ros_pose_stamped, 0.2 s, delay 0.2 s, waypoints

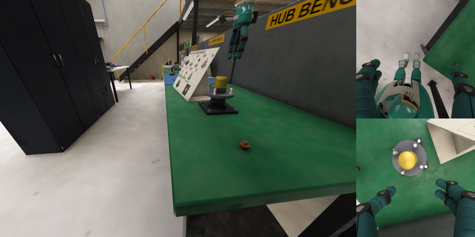R 456 -586 230, 0 0 -100, 68 -74 -1, 75, tips 0 -47 145, 12 46 147, -12 45 146. L 366 -65 320, 0 0 -100, 0 -100 0, 126, tips 0 75 145, 12 -74 147, -12 -74 147. Camera 179 -58 216, 69 -56 -45, -63 -78 0
right_pose: {position: {x: 0.4556, y: -0.5863, z: 0.2301}, orientation: {x: -0.932, y: -0.363, z: 0.000, w: 0.003}}
right_gripper: {position: 0.0751}
right_thumb: {thumb_x: 0.0000, thumb_y: -0.0467, thumb_z: 0.1452}
right_index: {index_x: 0.0115, index_y: 0.0455, index_z: 0.1465}
right_middle: {middle_x: -0.0115, middle_y: 0.0454, middle_z: 0.1463}
left_pose: {position: {x: 0.3658, y: -0.0655, z: 0.3205}, orientation: {x: 1.000, y: 0.000, z: 0.001, w: 0.000}}
left_gripper: {position: 0.1261}
left_thumb: {thumb_x: 0.0000, thumb_y: 0.0751, thumb_z: 0.1454}
left_index: {index_x: 0.0115, index_y: -0.0741, index_z: 0.1465}
left_middle: {middle_x: -0.0115, middle_y: -0.0741, middle_z: 0.1465}

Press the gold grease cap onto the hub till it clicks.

right_pose: {position: {x: 0.4471, y: -0.6066, z: 0.2356}, orientation: {x: -0.932, y: -0.362, z: 0.005, w: 0.003}}
right_gripper: {position: 0.0756}
right_thumb: {thumb_x: 0.0000, thumb_y: -0.0474, thumb_z: 0.1452}
right_index: {index_x: 0.0115, index_y: 0.0460, index_z: 0.1465}
right_middle: {middle_x: -0.0115, middle_y: 0.0458, middle_z: 0.1463}
left_pose: {position: {x: 0.3657, y: -0.0661, z: 0.3203}, orientation: {x: 1.000, y: 0.000, z: 0.001, w: 0.000}}
